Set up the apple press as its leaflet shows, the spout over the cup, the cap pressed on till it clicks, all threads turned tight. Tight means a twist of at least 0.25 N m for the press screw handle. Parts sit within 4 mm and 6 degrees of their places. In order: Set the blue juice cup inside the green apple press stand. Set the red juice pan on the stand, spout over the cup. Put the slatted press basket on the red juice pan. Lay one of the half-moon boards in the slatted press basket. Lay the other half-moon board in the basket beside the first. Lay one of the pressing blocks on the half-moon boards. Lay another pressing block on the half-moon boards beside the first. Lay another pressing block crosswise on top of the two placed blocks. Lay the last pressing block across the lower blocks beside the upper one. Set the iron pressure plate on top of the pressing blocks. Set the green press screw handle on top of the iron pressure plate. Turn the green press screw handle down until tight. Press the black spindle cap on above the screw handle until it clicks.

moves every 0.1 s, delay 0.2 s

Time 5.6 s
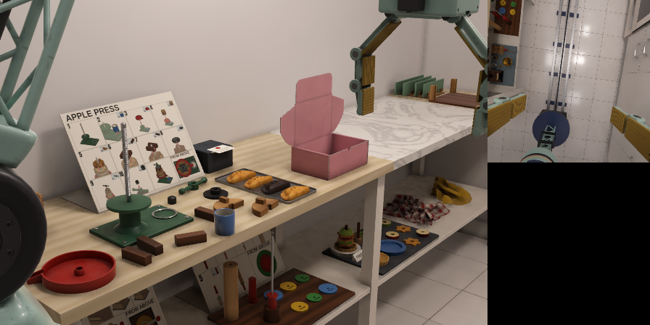C518 R563563480500600500574500432176e483412424

hold
B501500502
B504500507
B509500513
B514500520
B519500527
B524499534
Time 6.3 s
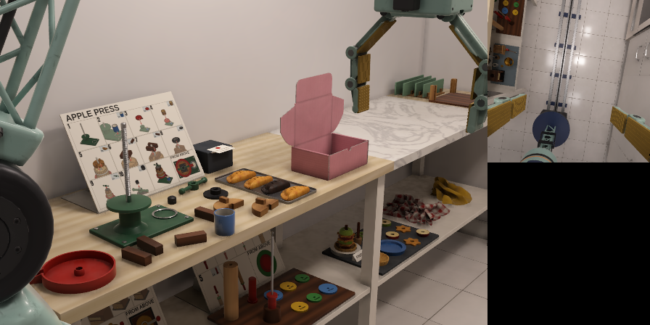C518 R562563487500600500576500435176e483411428

B529498540
B534497546
B538496551
B543494556
B547491561
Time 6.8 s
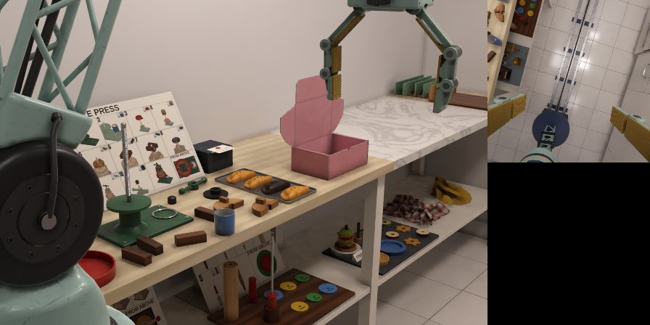C518 R555563519500600500585500448176e487411449

B552487566
B555484570
B559480573
B561475576
B562471579
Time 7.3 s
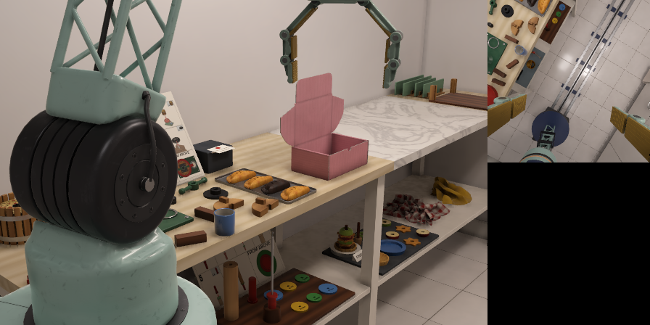C518 R540563566501600499596499471176e491412482

B562466580
B561461581
B560457582
B558453583
B554450583
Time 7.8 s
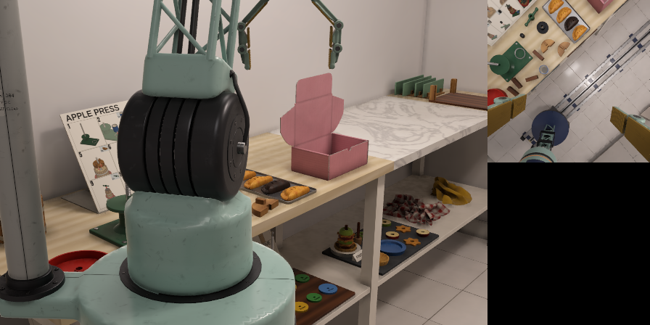C518 R517563613501600499600499500176e497412517

B549448581
B545447579
B540447577
B535447575
B530448572
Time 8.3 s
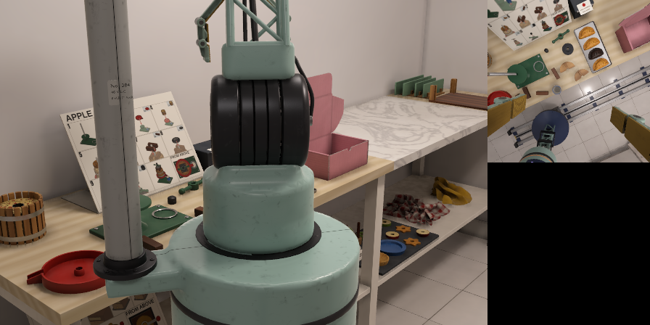C518 R492563644501600500595499530176e500412547

B524451568
B520454563
B516457559
B512461554
B510466548
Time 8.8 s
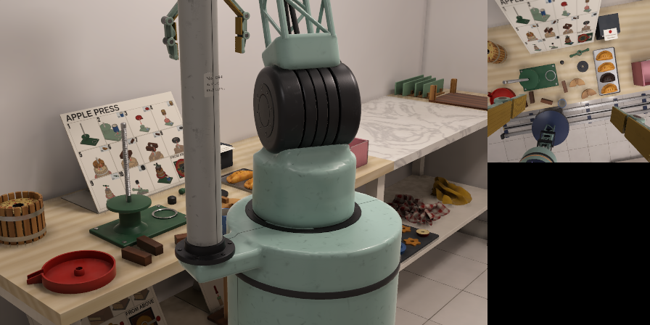C518 R468563656501600500584499555176e502412564

B508470543
B505475537
B503479530
B502484524
B501489517
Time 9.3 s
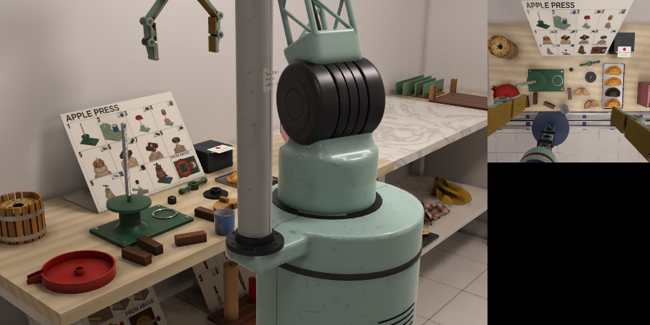C518 R456563656501600500576499565176e503412570

B501493510
hold
hold
hold
hold
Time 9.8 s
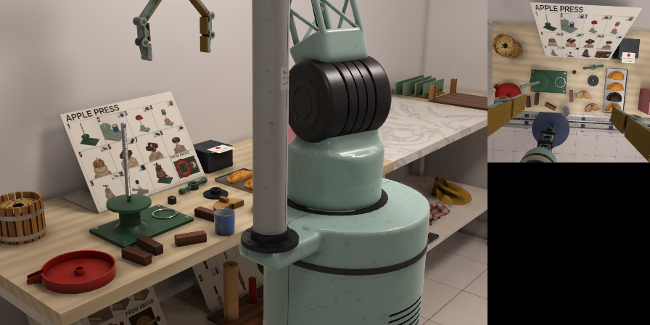C518 R453563656500600500573500568176e503412572

hold
hold
R501495499
R503492497
R509495490500499500500
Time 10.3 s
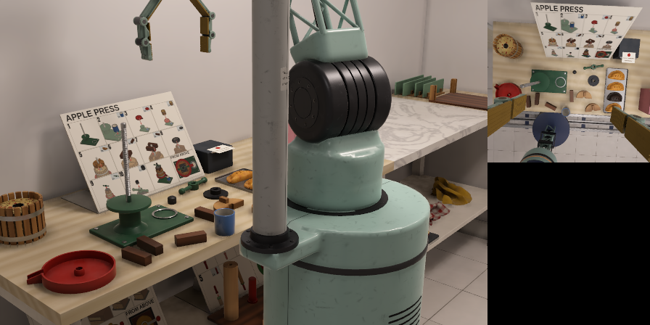C518 R454562656500600500573500568176e503411571

R515505484500497500460
R522518477500493500460
R527529473500488500460
R529538471500484500460
R528541471500482499460
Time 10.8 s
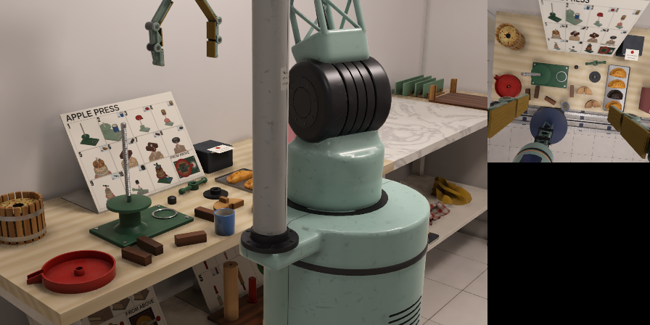C518 R464570645499600501563500578146e508408566

R527544472499481499460
R526545473499481499460
R524545476500482499470
R521544477500484499500
R517539482500488500500
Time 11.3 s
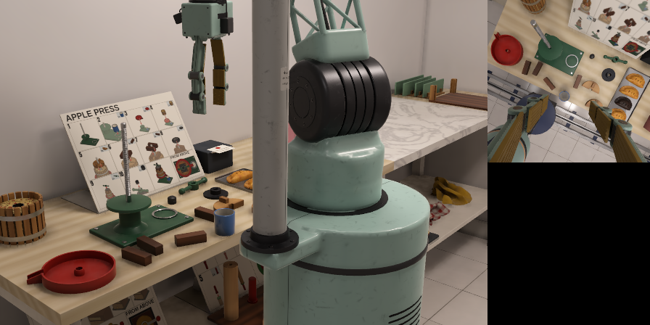C518 R479595630500600500532500595080e508410571

R512533488500492500500
R507522493500496499500
R502514497
R501506499
hold
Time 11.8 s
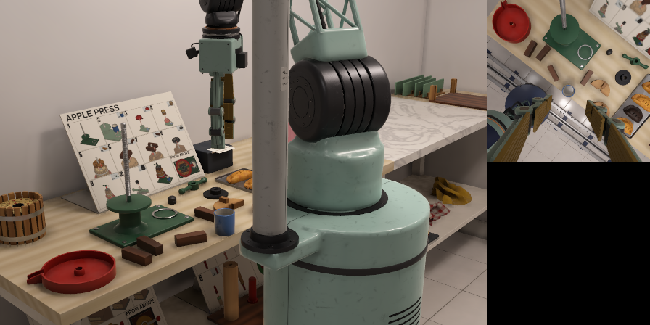C518 R483608625500600500522500598080e504416582

hold
hold
hold
R500503500e500504501
R500509500e500509501
R500516500e500516500
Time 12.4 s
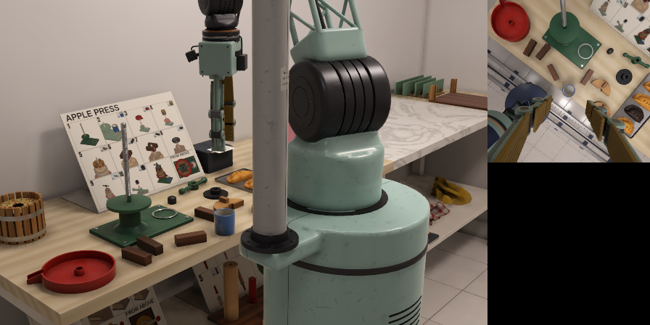C518 R483609625500600500522500598080e504416582

R500521500e500521501
R500525500e498524504
R500525500e498523504
R500522500e499522502
R500520500e500520500
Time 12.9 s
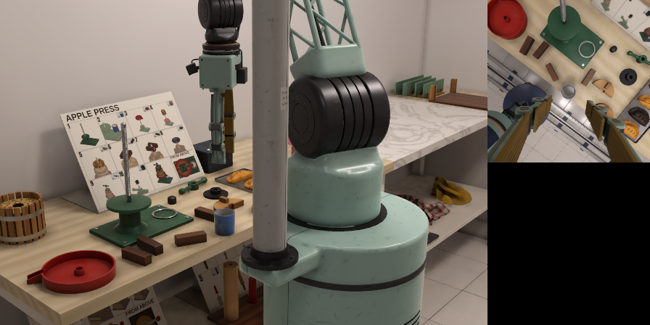C518 R483619625500600500522500598080e503427584

R500520500e500520500
R500519500e501520499
R500519500e501520499
R500520500e500520500
R500521500e500520501
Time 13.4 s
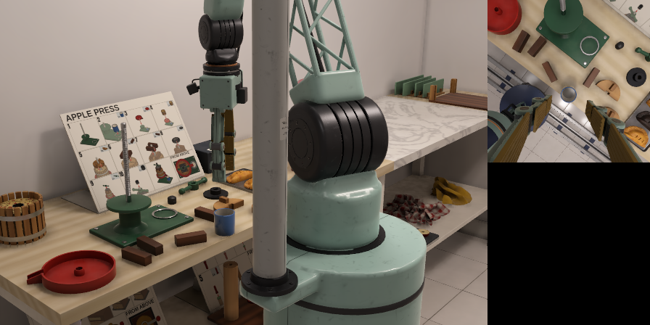C518 R483631625500600500522500598080e503438584

R500519499e500520500
R500518500e501519499
R500519500e501520500
R500519500e501520500
R500518500e501519499
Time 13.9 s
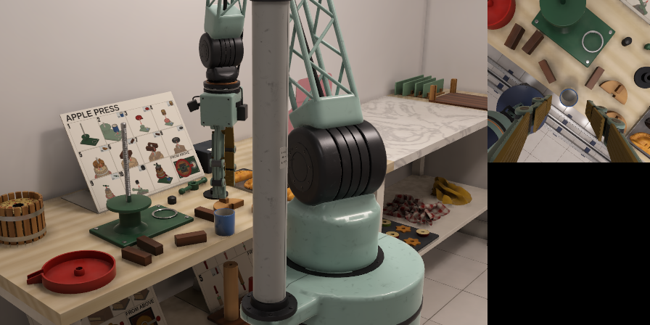C518 R483641625500600500522500598080e503449584

R500515500e502517496
R500509500e503512494
hold
R500500500
hold
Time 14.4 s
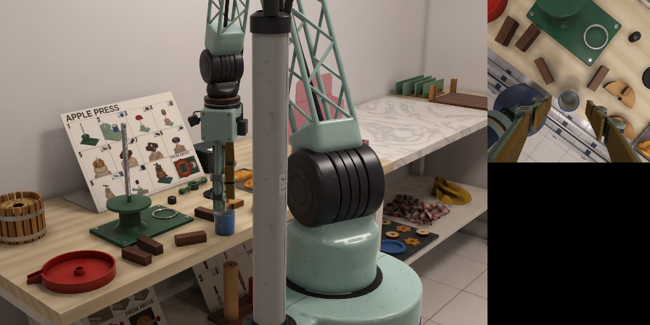C518 R483648625500600500522500598080e504456582

hold
hold
R500506500
R500513500
R500522501499500500500
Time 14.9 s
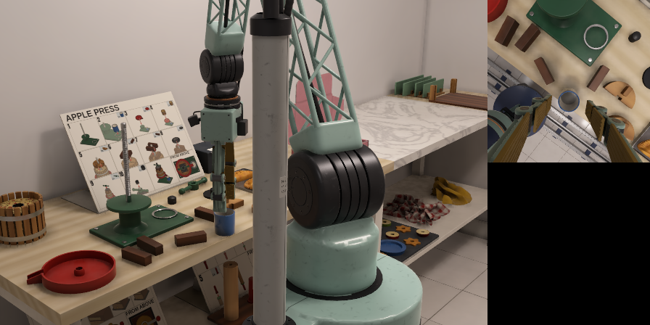C518 R483648625500600501522499598080e503456583

R500525500
R500521500
R500513499501500500468
R500506500
hold
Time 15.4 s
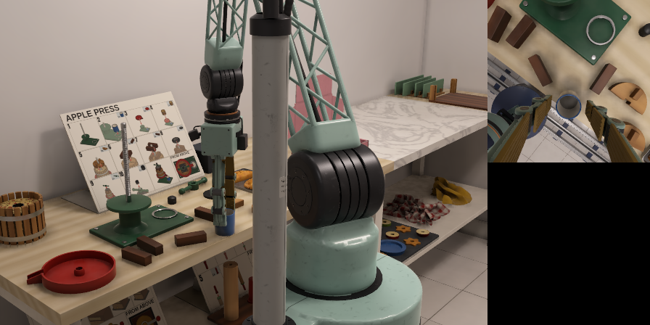C518 R483659625500600499522501598080e499463593

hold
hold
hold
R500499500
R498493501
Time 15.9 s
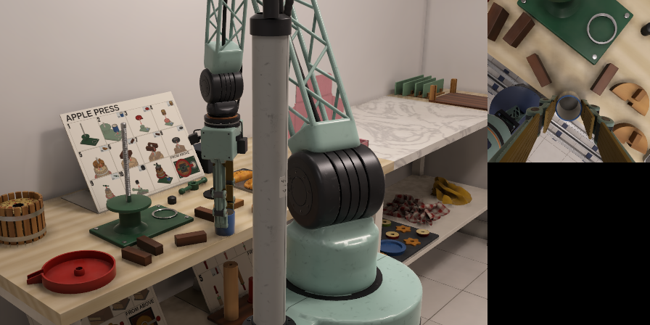C518 R483660626500600500522500598053e498463594

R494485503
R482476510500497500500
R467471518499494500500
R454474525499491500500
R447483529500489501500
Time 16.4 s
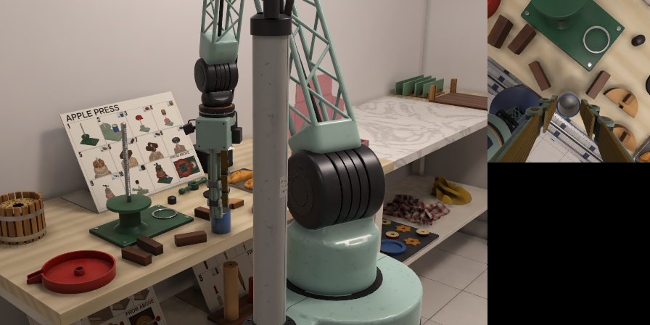C518 R475650630500600500518500598055e498459586

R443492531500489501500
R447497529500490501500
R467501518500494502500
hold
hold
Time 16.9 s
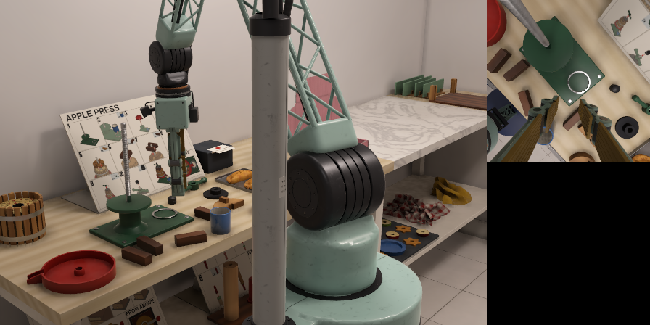C518 R450645644503600499501501600048e486464588

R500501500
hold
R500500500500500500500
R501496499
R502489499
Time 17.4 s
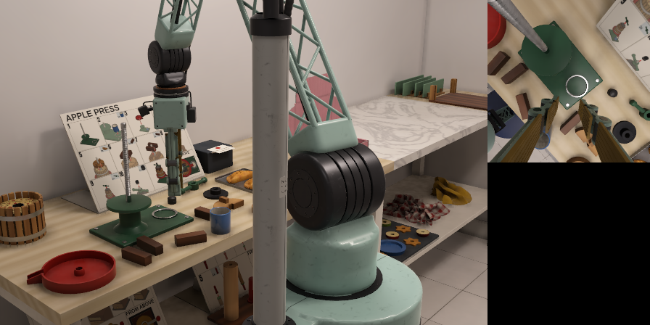C518 R450645643501600499501501600048e487464588

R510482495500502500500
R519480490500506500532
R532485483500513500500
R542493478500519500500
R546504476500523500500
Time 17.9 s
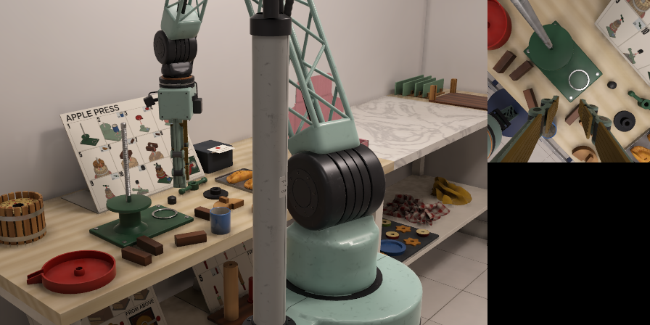C518 R458637639500600500511500599056e495457581

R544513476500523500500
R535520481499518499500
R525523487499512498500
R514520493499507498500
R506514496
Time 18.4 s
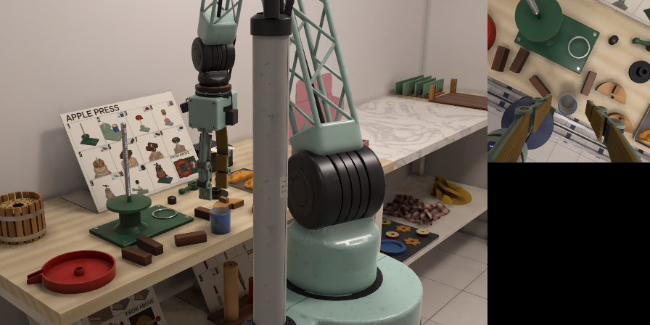C518 R479646628499600500546500589080e504455580

R501507499
hold
hold
R501506500
R501514500
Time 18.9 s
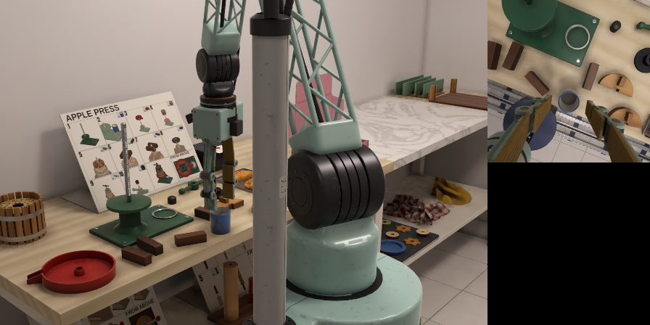C518 R480648628500600500547500588080e502457583

R500522500
R500524499
R500520500
R500513500500500500468
R500506500
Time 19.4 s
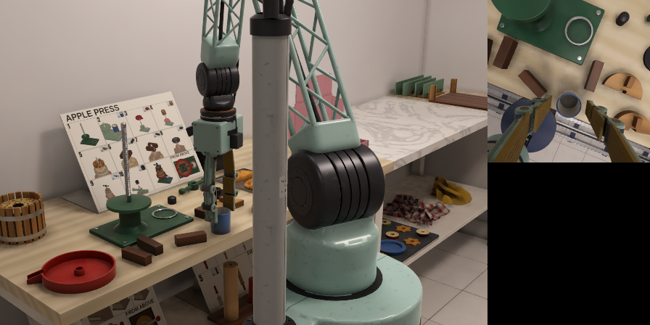C518 R480659628500600500547500588080e498463593

hold
hold
hold
hold
R500499500
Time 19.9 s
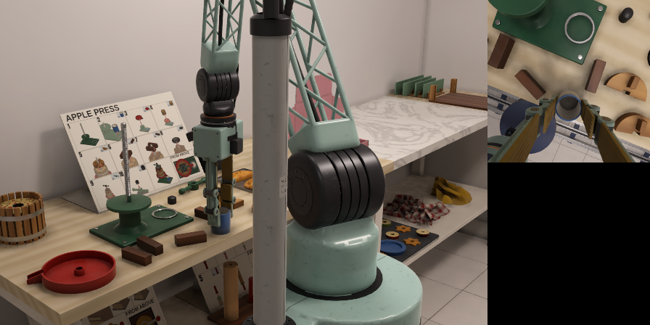C518 R480660628500600500547500588054e497464594

R500494500
R498486501500499500500
R493474503500497500500
R486466507500494500500
R475465513500489500500
R464472520500484500500
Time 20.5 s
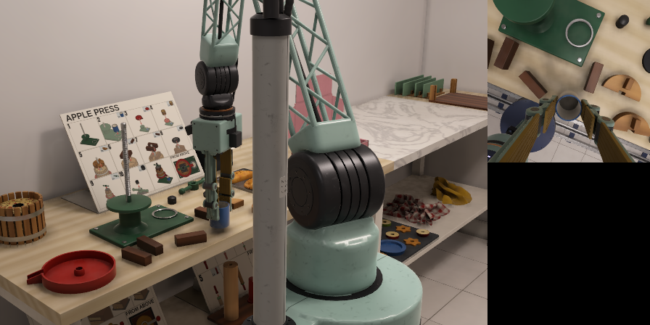C518 R478652629500600500544500590054e500458585

R454483525499481500500
R449493528499480500500
R449504527500481501500
R453512525501483502500
R462519520502487503500
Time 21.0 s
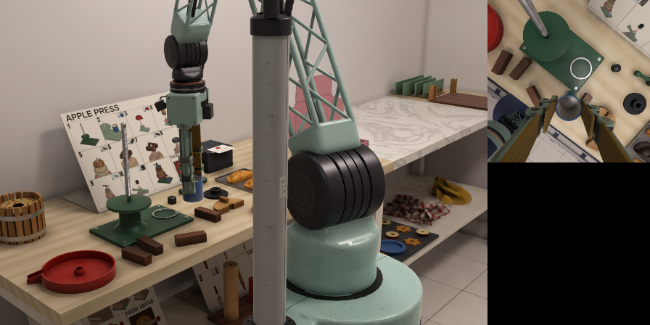C518 R456641640502600499513501599054e490461586

R473522514501491503500
R485519508501495503500
R494514504
R499507501
hold
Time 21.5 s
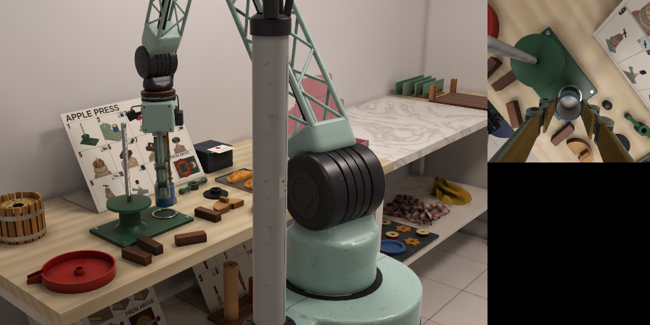C518 R441651648501600499495501600054e480470594

hold
hold
R500504500
R500508500
R499511500
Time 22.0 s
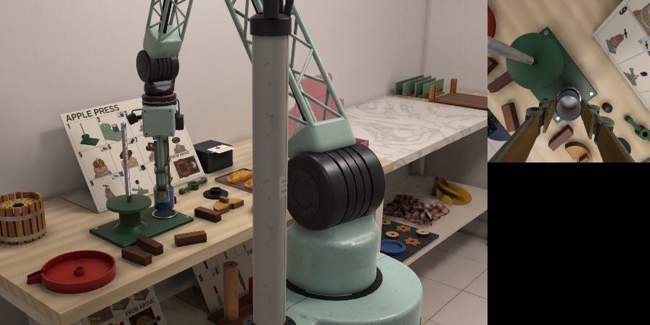C518 R441652648500600500495500600054e480470594

R500510500
R500508500
R500506500
hold
hold
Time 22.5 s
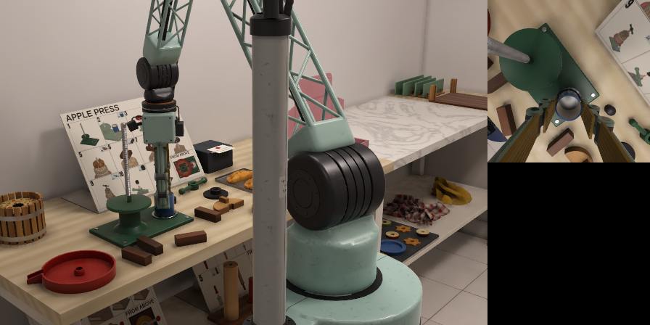C518 R441657648500600500495500600054e478473597

R500501500500500500516
hold
hold
hold
hold
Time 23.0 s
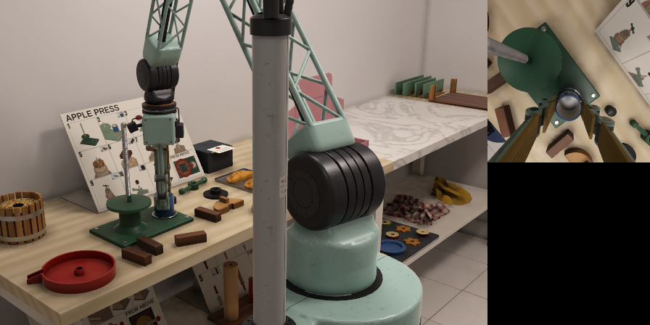C518 R441657649500600500495500600070e478473598

hold
R500498500
R500492500
R500483499
R500469499500501500500
R499456498500502500460
